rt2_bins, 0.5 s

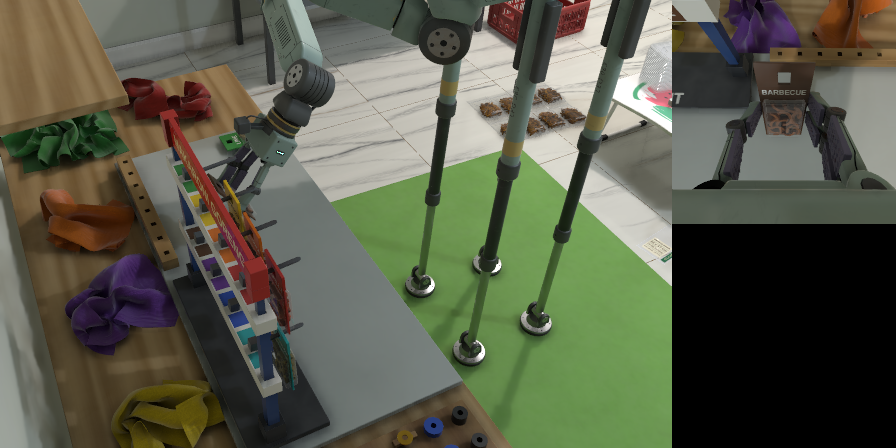R 765 166 887, 63 2 -78, 3 -100 1, 57. Base. Camera 1017 1165 1742, -31 -67 -68, -91 41 0

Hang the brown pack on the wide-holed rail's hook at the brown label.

0 121 201 141 130 58 127 136 128 128 128
